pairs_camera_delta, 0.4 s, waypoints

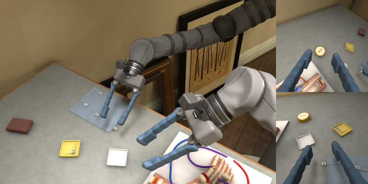R -83 83 876, -39 91 -16, -90 -34 28, 48. L 23 133 594, -77 54 34, -18 -69 69, 50. Camera 753, 0 -71 -71

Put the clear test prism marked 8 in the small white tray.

R: position x=-3 y=-4 z=+23 rotation rx=-1.2 ry=-1.4 rz=+0.7 | L: position x=+0 y=+0 z=+0 rotation rx=+0.0 ry=+0.0 rz=-0.1
